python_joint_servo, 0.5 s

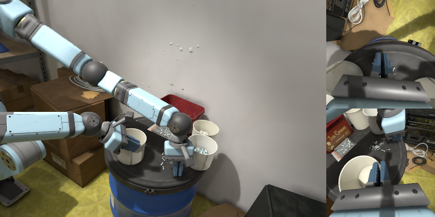R joints 67 -22 -101 43 -149 28 -124, 652 343 597, 58 58 -57, 71 -71 0, 5. L joints 55 23 -40 40 53 -74 -54, 806 393 532, 18 -16 -97, -83 -55 -6, 5. Torso joints 52. Camera 981 -98 1081, -40 76 -51, 85 52 10
right.servo_j([1.171, -0.387, -1.771, 0.754, -2.599, 0.496, -2.158])
right.gripper.move(0.005)
left.servo_j([0.955, 0.400, -0.691, 0.695, 0.922, -1.284, -0.940])
left.gripper.move(0.005)
torso.move(0.052)

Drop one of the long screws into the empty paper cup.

right.servo_j([1.171, -0.388, -1.770, 0.753, -2.602, 0.495, -2.155])
right.gripper.move(0.006)
left.servo_j([0.783, 0.602, -0.536, 1.213, 1.103, -1.419, -0.627])
left.gripper.move(0.000)
torso.move(0.051)
